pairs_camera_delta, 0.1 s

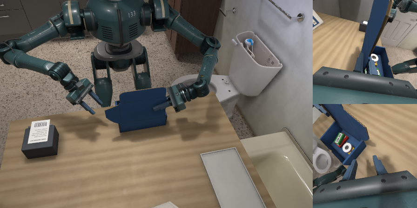R -262 13 1020, 57 67 48, -43 73 -53, 46. L -3 11 1018, -92 37 14, -21 -75 63, 10. Base. Camera 924, 4 -65 -75

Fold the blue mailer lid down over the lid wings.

R: position x=-5 y=+19 z=-26 rotation rx=-2.4 ry=-3.5 rz=-16.3 | L: position x=+0 y=+0 z=+0 rotation rx=+0.0 ry=-0.1 rz=+0.0 grip=-3 | base forward=+0 left=+0 turn_left=+0.0
